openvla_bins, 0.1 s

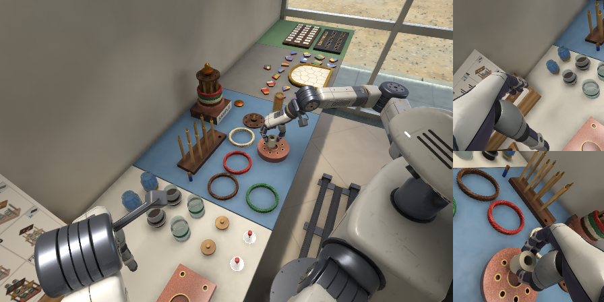R 188 -52 978, 3 67 74, -99 -9 11, 28, tips 15 23 124, 24 66 125, 6 65 125, -10 43 56, -22 42 51. L -216 182 468, 3 67 74, 68 53 -51, 96, tips 15 12 123, 21 -106 124, 4 -106 125, -13 -107 122, -28 -104 102. Base. Camera 792, -3 -67 -74

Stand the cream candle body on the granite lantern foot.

130 129 133 128 128 128 35 128 128 128 128 128 128 128 128 128 128 128 128 128 128 128 128 128 128 128 128 128 255 128 128 128 128 128 128 128 128 128 128 128 128 128 128 128 128 128 128
